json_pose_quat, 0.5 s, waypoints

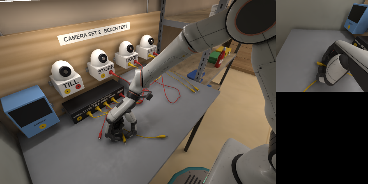R 521 212 798, -40 20 -90, 45 89 -1, 11, tips 25 44 154, 25 90 156, 8 61 105, -14 57 94, -30 55 85. Base. Camera 240 401 1344, 55 -55 -63, -71 -71 0
{"arm": {"position": [0.521, 0.212, 0.798], "rotation": [0.222, -0.228, -0.947, -0.050], "gripper": 0.011, "thumb": [0.025, 0.044, 0.154], "index": [0.025, 0.090, 0.156], "middle": [0.008, 0.061, 0.105], "ring": [-0.014, 0.057, 0.094], "little": [-0.030, 0.055, 0.085]}, "base": [0.000, 0.000, 0.000]}

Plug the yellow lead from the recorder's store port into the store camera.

{"arm": {"position": [0.521, 0.211, 0.796], "rotation": [0.221, -0.228, -0.947, -0.049], "gripper": 0.005, "thumb": [0.024, 0.048, 0.154], "index": [0.025, 0.086, 0.156], "ring": [-0.014, 0.057, 0.093]}}
